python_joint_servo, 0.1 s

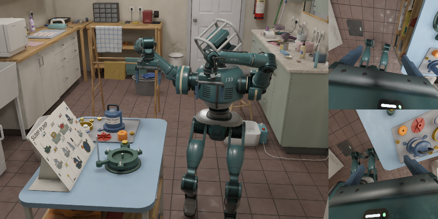R joints 6 128 21 104 -46 103 -155, 317 -361 346, 0 0 -100, 0 -100 0, 110. L joints 130 6 -99 75 130 -97 67, 416 -23 319, 0 0 -100, 0 -100 0, 110. Torso joints 323. Base. Camera 2020 106 924, -90 -20 -39, -22 98 0
right.servo_j([0.105, 2.225, 0.373, 1.822, -0.797, 1.795, -2.706])
right.gripper.move(0.110)
left.servo_j([2.277, 0.111, -1.731, 1.302, 2.266, -1.694, 1.177])
left.gripper.move(0.110)
torso.move(0.323)
base.move(0.000, 0.000, 0.000)

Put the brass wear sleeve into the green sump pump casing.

right.servo_j([0.102, 2.227, 0.373, 1.820, -0.797, 1.794, -2.707])
left.servo_j([2.277, 0.111, -1.732, 1.301, 2.265, -1.694, 1.177])
base.move(0.058, 0.015, -0.090)
